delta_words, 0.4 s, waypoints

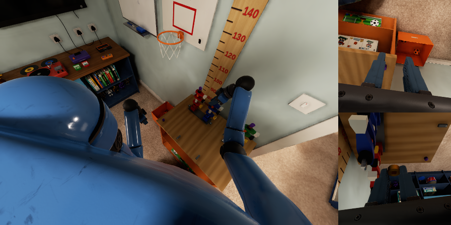R 276 582 442, -33 92 23, -59 -1 -81, 20. L -178 720 381, 13 98 11, -64 0 77, 34. Base. Camera 1593, 0 85 53, 100 0 0

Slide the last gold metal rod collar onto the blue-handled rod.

R right 40 up 20 away 31 tipaway 1 ccw 2 close 20 L right 0 B500500500
